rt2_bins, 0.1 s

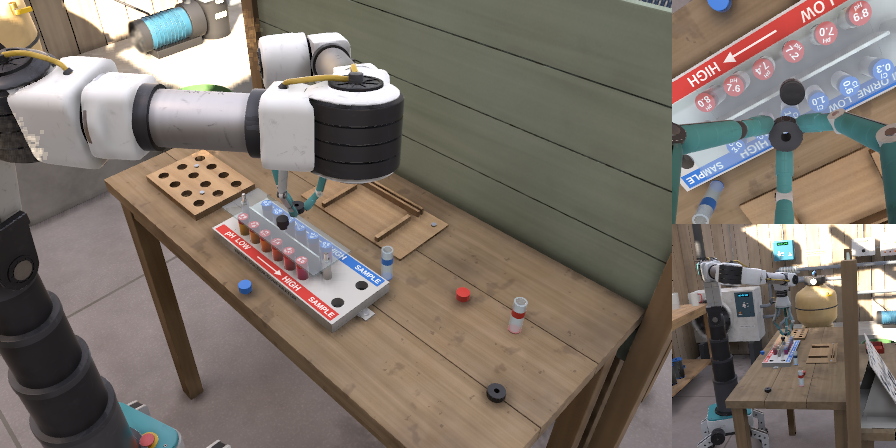R 385 -333 121, 0 0 -100, 98 19 0, 21, tips 0 -16 198, 15 9 199, -14 9 199. Base. Camera -363 -825 814, 68 37 -64, 45 -89 -4

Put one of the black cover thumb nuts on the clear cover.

0 131 142 128 127 128 141 246 128 128 128 128 128 128 128 128 128 128 128 128
